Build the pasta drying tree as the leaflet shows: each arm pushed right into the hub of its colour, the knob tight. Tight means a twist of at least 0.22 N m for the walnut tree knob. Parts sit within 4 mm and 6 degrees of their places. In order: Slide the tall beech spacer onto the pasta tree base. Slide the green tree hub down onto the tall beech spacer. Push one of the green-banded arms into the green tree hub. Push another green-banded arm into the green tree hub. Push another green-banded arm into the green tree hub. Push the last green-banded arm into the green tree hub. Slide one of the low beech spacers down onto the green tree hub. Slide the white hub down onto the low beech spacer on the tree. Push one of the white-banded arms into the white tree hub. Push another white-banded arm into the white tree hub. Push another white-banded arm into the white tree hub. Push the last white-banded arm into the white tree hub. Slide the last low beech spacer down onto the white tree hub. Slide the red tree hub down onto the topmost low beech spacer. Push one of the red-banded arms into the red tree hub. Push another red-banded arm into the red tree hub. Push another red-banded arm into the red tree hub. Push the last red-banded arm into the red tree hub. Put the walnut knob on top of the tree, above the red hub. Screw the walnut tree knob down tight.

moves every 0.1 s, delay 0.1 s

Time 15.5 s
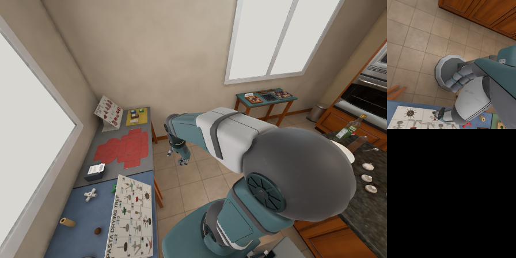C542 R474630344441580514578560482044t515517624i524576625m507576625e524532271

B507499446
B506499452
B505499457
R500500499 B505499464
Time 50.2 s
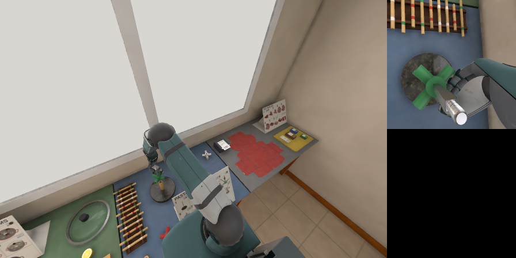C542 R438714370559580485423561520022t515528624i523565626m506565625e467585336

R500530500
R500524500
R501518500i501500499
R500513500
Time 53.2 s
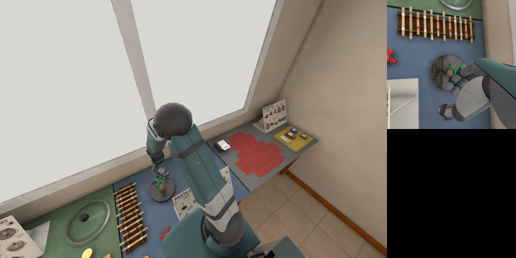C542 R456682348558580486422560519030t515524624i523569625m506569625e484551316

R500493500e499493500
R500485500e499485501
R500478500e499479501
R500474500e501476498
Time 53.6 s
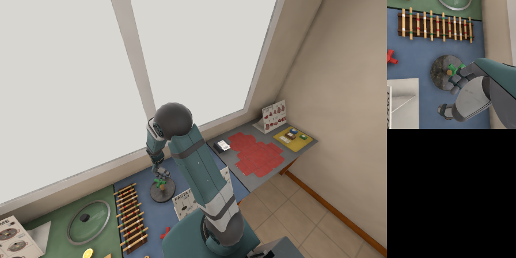C542 R456682348558580486422560519030t515524624i523569625m506569625e484549316

R500472500e502475497
R500475500e501477499
R500477500e500478500
R500480500e499479501
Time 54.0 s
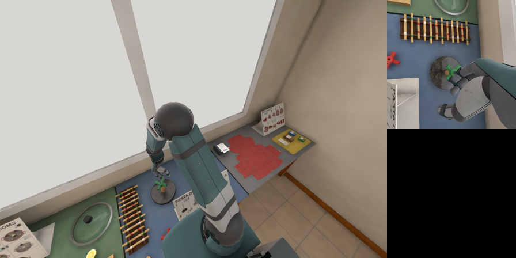C542 R456680348558580486422560519030t515524624i523569625m506569625e485549316

R500478500e500479500
R501479500e499480501
R500480500e499479501
R500483500e497481503
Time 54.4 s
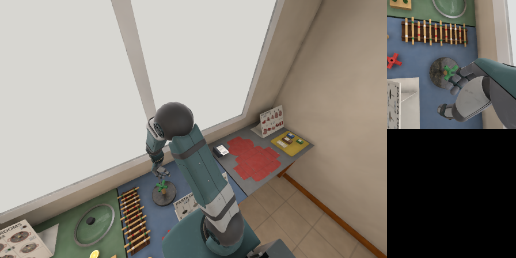C542 R456680348558580486422560519030t515524624i523569625m506569625e484549316

R500489500e497486503
hold
hold
hold
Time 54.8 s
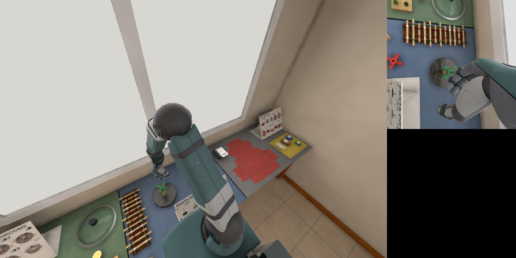C542 R456683348558580486422560519030t515524624i523569625m506569625e484551317

hold
hold
B503500500
B514500500
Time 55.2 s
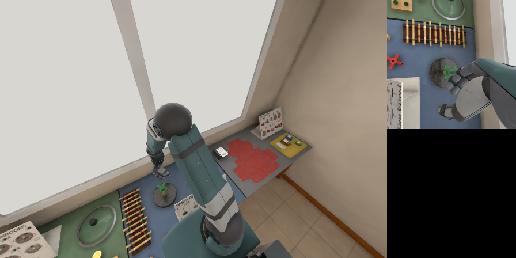C542 R456682348558580486422560519030t515524624i523569625m506569625e484551317

B530500500
B545500500
B554500500
B557500500
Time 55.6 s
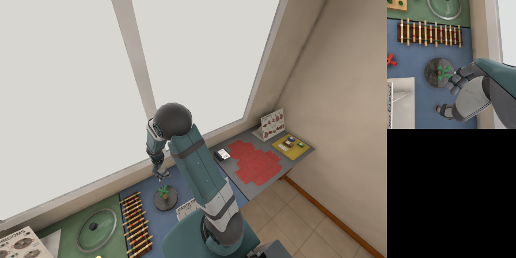C542 R456682348558580486422560519030t515524624i523569625m506569625e482551319

B554500500
B545500500
B530500500
B514500500
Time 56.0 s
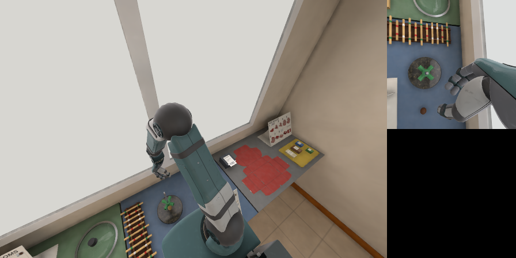C542 R456683348558580486422560519030t515524624i523569625m506569625e484551316

hold
hold
hold
hold
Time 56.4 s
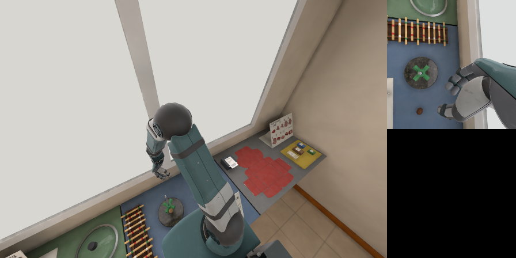C542 R456682349558580486422560519030t515524624i523569625m506569625e483551317

hold
hold
hold
R491508496501502501500t500506500i500497500m500496500
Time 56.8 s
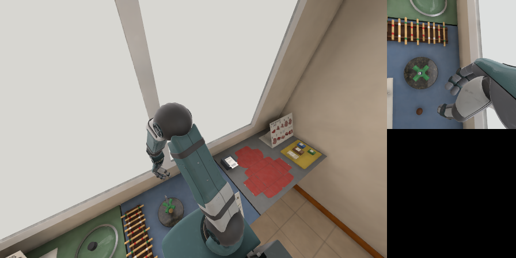C542 R456682348558580486422560519030t515524624i523569625m506569625e484551317

R481518493503504503500
R470529488504506505500i500496500m500496500
R463535485505507507500i500496500
R459539483505509508500t500502499i501500500
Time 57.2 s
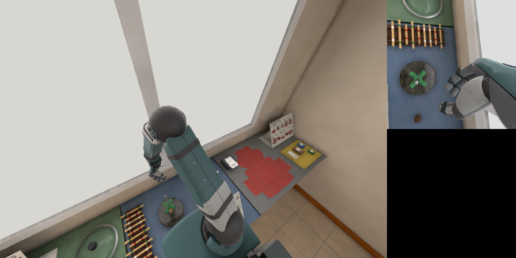C542 R447691345554583485421555526020t515530624i523566625m506565625e475557317

R458540483504510509500t501507498i500498499m500497499
R458541482503510509500t500501500i500500501m500499500
R458541481503510510500t500504499i499497500m500498499
R457541481502511511500t501508498i499495499m500496499
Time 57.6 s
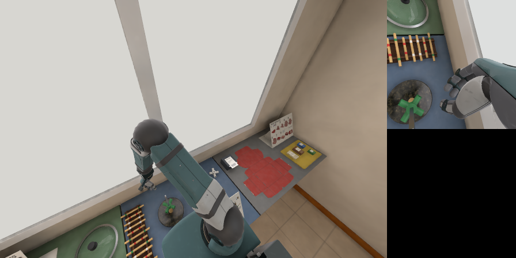C542 R430708338542589483420545540015t515534623i524564625m506563625e462570317

R457541482501511512500t500496501i500499500m500501501
R457542482500512512500i501502501
R458542482499512512500
R458542482499511512500
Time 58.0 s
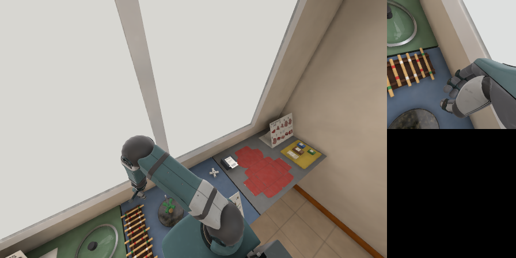C542 R411725331525594479422533553016t515532624i524563625m506563625e450586314

R458541482498511512500t500499500
R458541482497512513500
R458542482496512513500
R458542482495512513500
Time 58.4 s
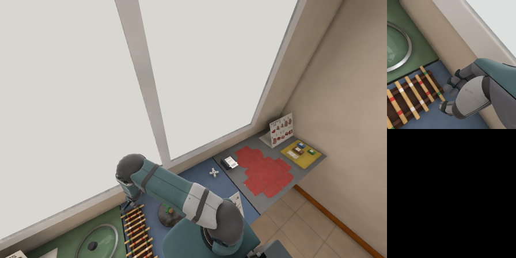C542 R393742324505596473427522564019t515530624i524564626m506563625e442606310

R459542483495512513500
R459542484494512513500
R459542484493511513500
R461540484493511513500
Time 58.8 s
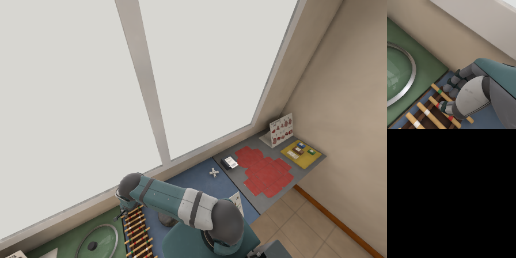C542 R375759317485593466435517574019t515530624i524564626m506563625e440630303

R465537486493510512500
R473528490494508509500
R482519494496505507500
R490509498
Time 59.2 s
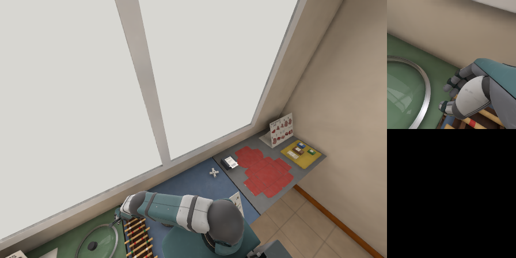C542 R362772312468586460442516580019t515530624i524564626m506563625e445653298

R497504500
hold
hold
hold
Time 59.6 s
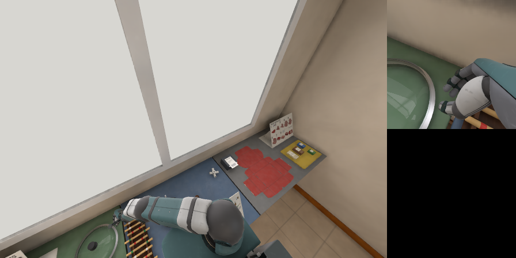C542 R360774311465585460443515581019t515530624i524564626m506563625e446655297

hold
R500509501
R501518501500501500500
R504520502
R505513503500501501500
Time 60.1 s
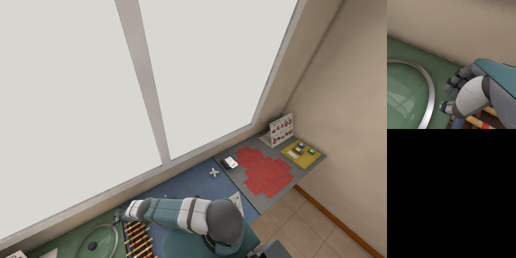C542 R360778311466585460443515581019t515530624i524564626m506563625e450661296

R508507505500501501500
R510503506500502500500
R507500505
R504499502
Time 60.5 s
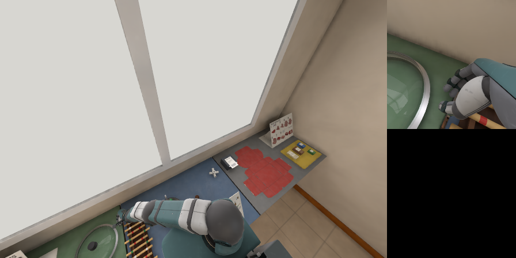C542 R363781313464585461444515582019t515530624i524564626m506563625e452665297

R501491498500500500500
R501485494
R505487484499499498500
R512493473497498496500
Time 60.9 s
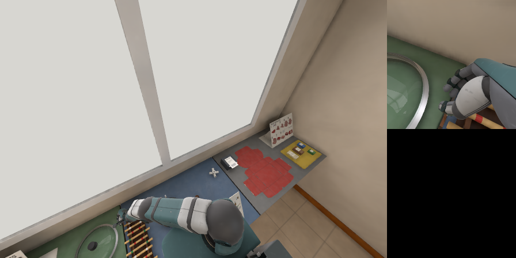C542 R364778312464584460445515582019t515530624i524564626m506563625e446655297

R517496464496497496500
R519497460496497495500
R520498457496496495500
R519498456496496495500
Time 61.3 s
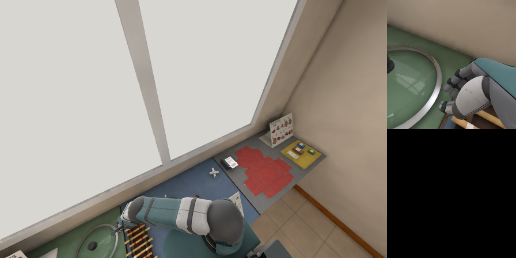C542 R371776297471584455443523579019t515530624i524564626m506563625e441646292

R519498456496496494500
R519498458497496494500
R516501465498496495500
R512505474498497497500
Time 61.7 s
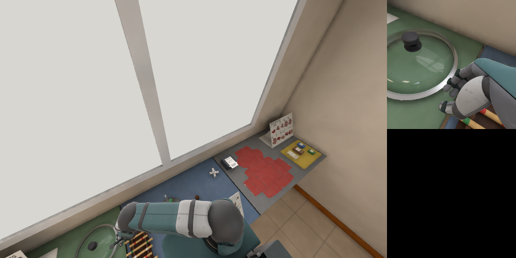C542 R378775282479584450441529575019t515530624i524564626m506563625e439641285

R508511486499499498500
R506515496
R508511502500501500500
R511504506500502500500
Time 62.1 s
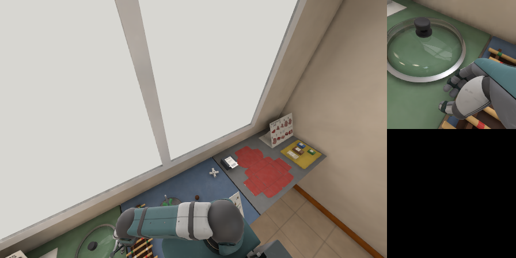C542 R383780276483584448440533573019t515530624i524564626m506563625e439644282

R508500505
R503498502
R500491497500500500500
R501485491499499500500
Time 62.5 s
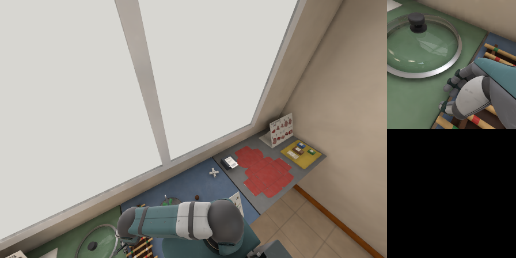C542 R385780277482584448441533574019t515530624i524564626m506563625e439642282

R506486478498498500500
R511493467497498500500
R512499464497498500500
R511503469497498500500
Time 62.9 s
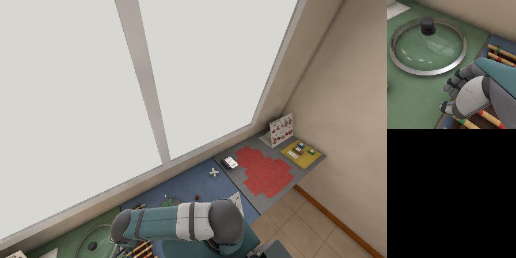C542 R388775267483582446440535572019t515530624i524564626m506563625e437638276

R508510481
R507515494
R510511502
R512504506500501500500
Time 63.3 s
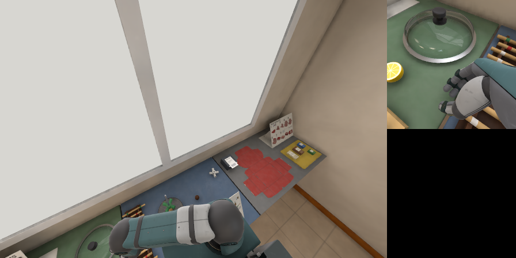C542 R391779261483581444439536570019t515530624i524564626m506563625e438641273

R509500505
R504499502
R501492498
R501485492499500500500
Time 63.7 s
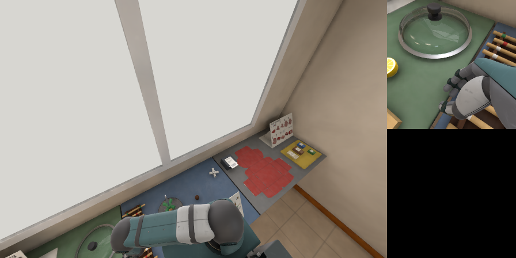C542 R394779263483581444439536571019t515530624i524564626m506563625e438640274

R505486480498499500500
R512493469497498499500
R516497460496497499500
R517497457496497499500
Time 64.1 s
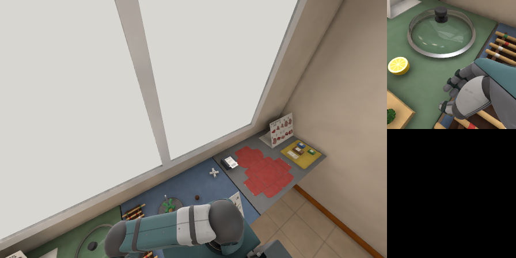C542 R397775254484579441438539568019t515530624i524564626m506563625e438636266

R515501462496497500500
R513505471497498500500
R509511484
R507514495
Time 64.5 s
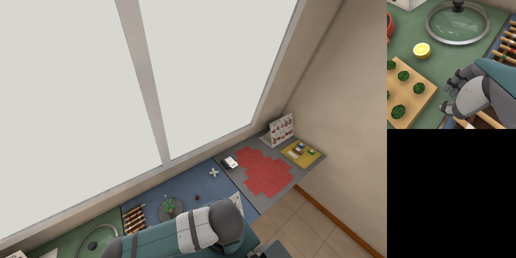C542 R403776240487576437436542564019t515530624i524564626m506563625e440638258

R510511503
R512504506500501500500
R509500505
hold
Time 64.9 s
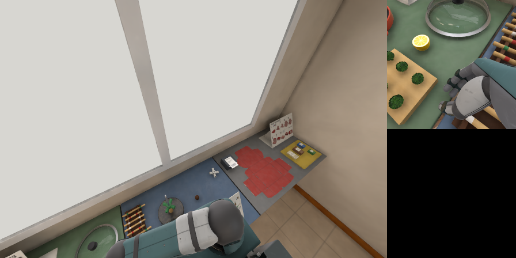C542 R407779241487576437436542565019t515530624i524564626m506563625e440641258

hold
hold
R500492501500500499500
R502484503501500498500
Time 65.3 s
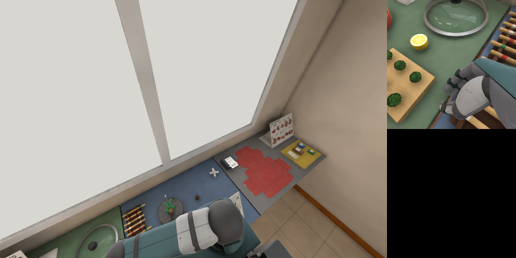C542 R407779241487576437437542565019t515530624i524564626m506563625e440640258

R509483509502499496500
R518487517504499493500
R528490526505499490500
R534491533506499487500
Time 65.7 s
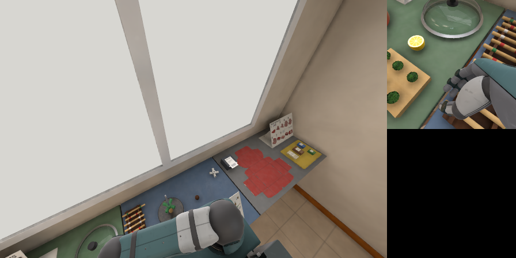C542 R411774245491579439439544566019t515530624i524564626m506563625e438633260

R538495537506499485500
R539499538505499485500
R536505535504500486500
R531510532503501487500
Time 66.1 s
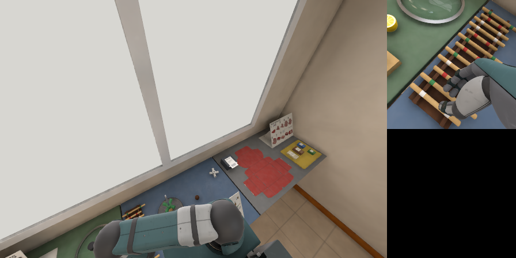C542 R429772261510584446448551569019t515530624i524564626m506563625e435626272

R523511525502501490500
R515509517501501493500
R507505509
hold
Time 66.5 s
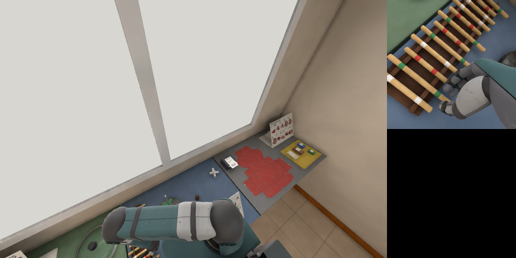C542 R437775269519583447455555571019t515530624i524564626m506563625e436628279

R500500501
hold
R500502500
R500510499500499500500
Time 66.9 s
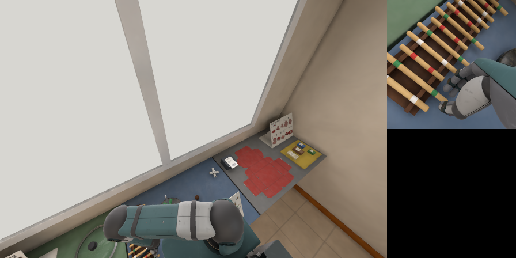C542 R438776270519583447456556571019t515530624i524564626m506563625e436629280

R501518498
R502519496500498500500
R503514495500498500500
R502508496
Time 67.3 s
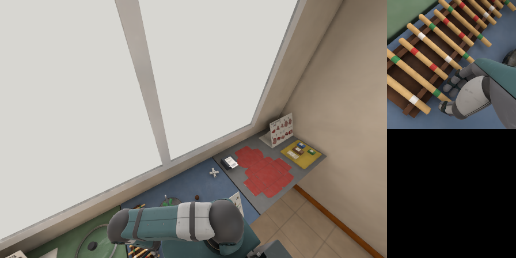C542 R439783269521583448455556570019t515530624i524564626m506563625e437636278

R501503499
hold
Rt500505500i500494500m500495500
hold
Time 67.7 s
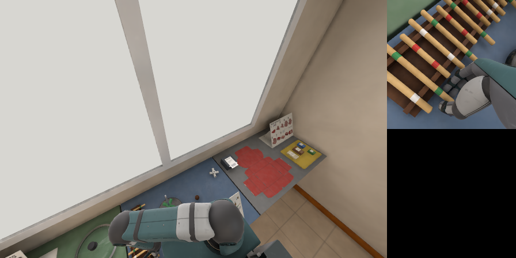C542 R439784268521583448454556569017t515531624i524563626m506562626e437637278

Ri500493500m500494500
Rt500504500i500493500m500494500
Rt500499500i500499499m500494500
Rt500502499i499496498m500499499
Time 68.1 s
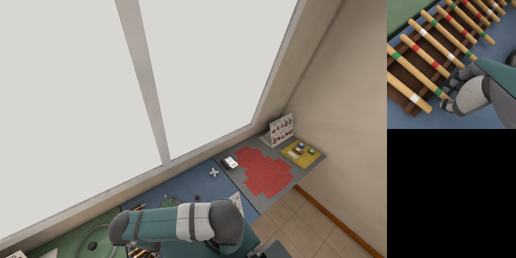C542 R439784268521583448454556570009t515533625i525557627m507556626e437637278

R500499500t500507498i498495498m500499498
R500493499t501512496i499494498m500497497
R500488500t501513496i499494498
R500487500t501511497
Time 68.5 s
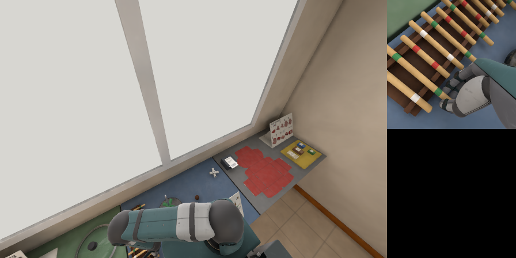C542 R439781268521583448454556570007t515534624i524556626m507557625e437634278

R500489500m499495498
R500493500
hold
hold
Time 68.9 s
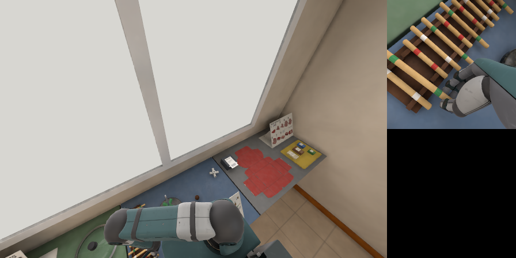C542 R439778269521583448454556570007t515534624i524556626m506556625e436631278

hold
R511493505
R523484512500501500500
R534473520500503500500
R540465525501505500500
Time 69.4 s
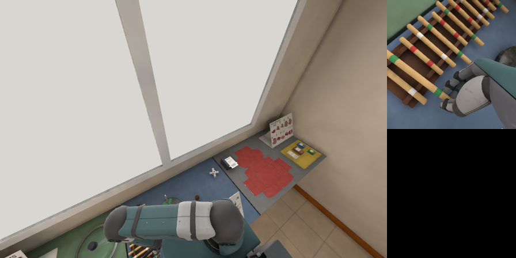C542 R445774272520583448455555570007t515534624i524556626m506556625e436626283

R544460528501507501500
R544458529501509501500
R545459530501512500500
R547461530501515499500
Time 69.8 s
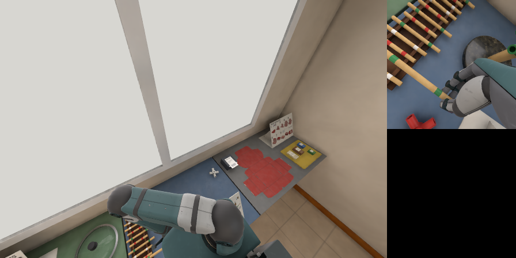C542 R460759282514584447461554575007t515534624i524556626m506556625e437618296

R549464531500519498500
R551468533499523497500
R554474535498529496500
R556481536496533495500
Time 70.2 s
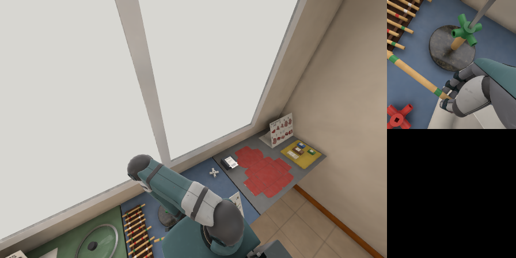C542 R481743296500584445487555583007t515534624i524556626m506556625e457607333

R555492539494534494500
R551503539491532495500
R538512537491521496500
R521518531492509498500
